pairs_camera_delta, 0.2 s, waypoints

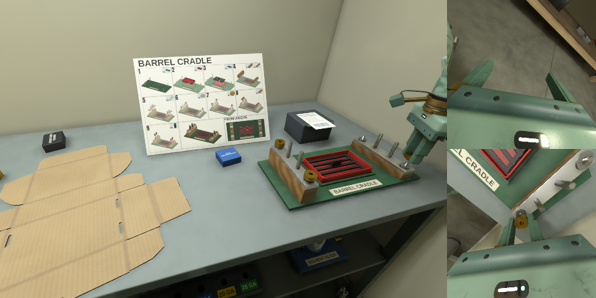R 484 16 520, 1 83 56, 25 -55 80, 26. L -285 941 137, 29 88 -38, -82 2 -57, 110. Base. Head -14 34. Camera 1237, 0 -83 -56

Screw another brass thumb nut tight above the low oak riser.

R: position x=-1 y=+5 z=+3 rotation rx=+0.0 ry=-0.2 rz=-0.1 grip=-26 | L: position x=+0 y=+0 z=+0 | base forward=+0 left=+0 turn_left=+0.0
